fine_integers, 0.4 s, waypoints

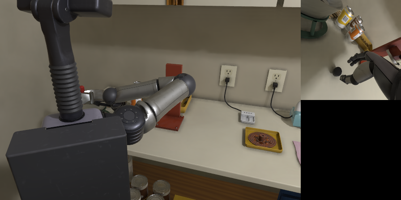R 408 -200 78, 1 1 -100, 72 -69 0, 40, tips 13 13 105, 20 65 106, 5 66 106, -9 34 55. Base. Camera -572 -48 671, 86 -25 -44, -28 -96 -2
40760,-19999,7773,-28890,-12273,-177,3991,1251,1301,10470,1985,6547,10567,532,6558,10564,-876,3384,5542,0,0,0

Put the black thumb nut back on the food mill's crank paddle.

41031,-20003,2516,-28957,-12242,14,4017,1256,1310,10471,1982,6553,10564,529,6564,10560,-875,3393,5485,-4,3,1
